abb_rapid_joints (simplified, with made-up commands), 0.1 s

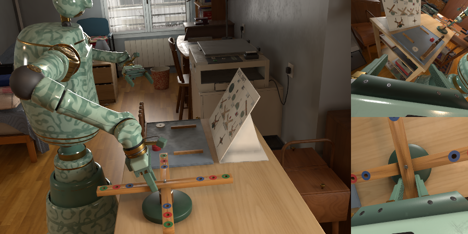R joints 61 103 -86 106 99 -46 -159, 343 -569 875, 31 -1 -95, -6 -100 -1, 30. L joints -42 64 29 122 138 -53 126, 355 307 947, 41 -78 -47, -85 -51 11, 110. Torso joints 324. Base. Camera 320 -1533 1486, 10 92 -38, 99 -13 -6
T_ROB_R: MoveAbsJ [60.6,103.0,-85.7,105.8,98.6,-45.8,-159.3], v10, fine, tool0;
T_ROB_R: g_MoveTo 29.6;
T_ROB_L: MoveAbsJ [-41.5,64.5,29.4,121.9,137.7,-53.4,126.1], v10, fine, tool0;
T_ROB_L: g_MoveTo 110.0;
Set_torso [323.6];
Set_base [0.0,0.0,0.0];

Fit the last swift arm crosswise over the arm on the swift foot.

T_ROB_R: MoveAbsJ [60.4,102.6,-85.7,105.6,98.5,-46.0,-158.8], v20, fine, tool0;
T_ROB_R: g_MoveTo 19.2;
T_ROB_L: MoveAbsJ [-41.5,64.5,29.4,122.0,137.7,-53.3,126.2], v10, fine, tool0;
Set_base [-0.1,0.1,0.0];
